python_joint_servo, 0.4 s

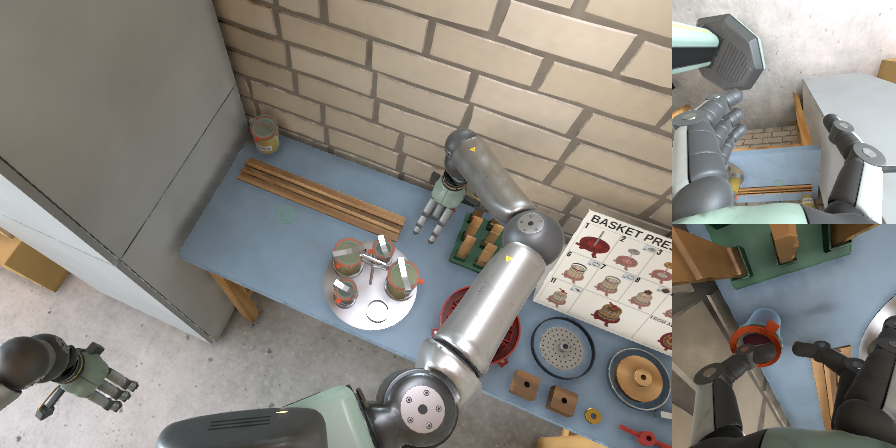R joints 99 64 -123 70 -68 12 -27, 510 -577 76, -1 0 -100, -56 83 1, 17, tips 0 -18 129, 23 103 129, 0 16 131, -23 102 129. L joints 136 63 -125 142 -80 18 17, 352 288 244, -1 0 -100, 83 55 -1, 94, tips 0 57 145, 23 -54 147, 0 -55 147, -23 -54 147. Torso joints 779. Base. Camera 57 -110 1291, 39 -14 -91, -36 -93 -1
right.servo_j([1.732, 1.125, -2.151, 1.217, -1.189, 0.217, -0.479])
right.gripper.move(0.017)
right.move_thumb(0.000, -0.018, 0.129)
right.move_index(0.023, 0.103, 0.129)
right.move_middle(0.000, 0.016, 0.131)
right.move_ring(-0.023, 0.102, 0.129)
left.servo_j([2.379, 1.104, -2.179, 2.472, -1.391, 0.318, 0.305])
left.gripper.move(0.094)
left.move_thumb(0.000, 0.057, 0.145)
left.move_index(0.023, -0.054, 0.147)
left.move_middle(0.000, -0.055, 0.147)
left.move_ring(-0.023, -0.054, 0.147)
torso.move(0.779)
base.move(0.000, 0.000, 0.000)

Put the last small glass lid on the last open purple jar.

right.servo_j([1.734, 1.131, -2.148, 1.231, -1.192, 0.210, -0.472])
right.move_index(0.023, 0.103, 0.128)
right.move_middle(0.000, 0.017, 0.131)
right.move_ring(-0.023, 0.102, 0.130)
left.move_ring(-0.023, -0.055, 0.147)
